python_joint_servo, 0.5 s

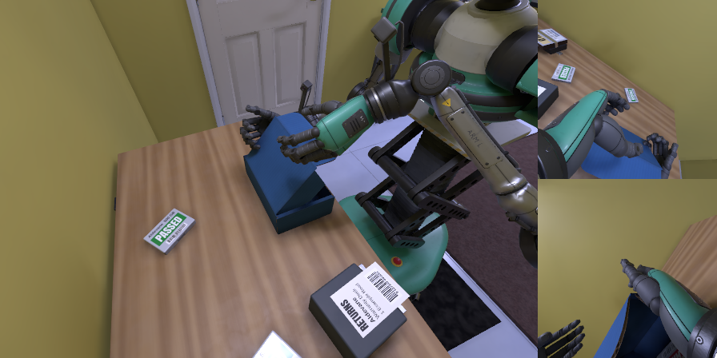R joints 13 15 -20 111 -19 -4 132, 576 -54 169, 47 84 28, 87 -50 4, 0, tips 64 96 80, 23 81 105, 5 84 111, -13 78 106, -32 68 91. L joints 60 43 -38 127 38 -78 122, 546 57 254, 40 -79 -46, -81 -54 23, 71, tips 15 -2 124, 21 -86 125, 4 -90 125, -13 -89 121, -27 -93 108. Torso joints 207. Base. Camera 721 427 552, -20 -65 -73, -93 35 -6
right.servo_j([0.224, 0.266, -0.345, 1.930, -0.325, -0.064, 2.305])
right.gripper.move(0.000)
right.move_thumb(0.064, 0.096, 0.080)
right.move_index(0.023, 0.081, 0.105)
right.move_middle(0.005, 0.084, 0.111)
right.move_ring(-0.013, 0.078, 0.106)
right.move_little(-0.032, 0.068, 0.091)
left.servo_j([1.054, 0.747, -0.671, 2.225, 0.669, -1.360, 2.137])
left.gripper.move(0.071)
left.move_thumb(0.015, -0.002, 0.124)
left.move_index(0.021, -0.086, 0.125)
left.move_middle(0.004, -0.090, 0.125)
left.move_ring(-0.013, -0.089, 0.121)
left.move_little(-0.027, -0.093, 0.108)
torso.move(0.207)
base.move(0.000, 0.000, 0.000)

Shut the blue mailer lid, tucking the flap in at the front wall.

right.servo_j([0.216, 0.256, -0.342, 1.924, -0.327, -0.063, 2.304])
right.move_ring(-0.013, 0.079, 0.106)
right.move_little(-0.033, 0.068, 0.090)
left.servo_j([1.355, 0.552, -0.931, 2.131, 0.666, -1.610, 1.819])
left.gripper.move(0.051)
left.move_thumb(0.015, -0.012, 0.124)
left.move_index(0.021, -0.079, 0.125)
left.move_middle(0.004, -0.079, 0.125)
left.move_ring(-0.013, -0.078, 0.121)
left.move_little(-0.027, -0.080, 0.109)
